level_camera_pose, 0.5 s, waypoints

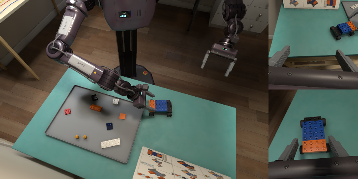R 97 726 353, 73 68 -3, -4 0 -100, 72. L 410 611 480, -33 64 -69, -90 0 43, 110. Base. Camera 807, 0 86 51, 100 0 0
R524681338573568497496500400072 L603653370467564431410500543110 B500500500

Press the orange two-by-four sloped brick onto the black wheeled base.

R508664337573567489485500401072 L573657364468564430409500541073
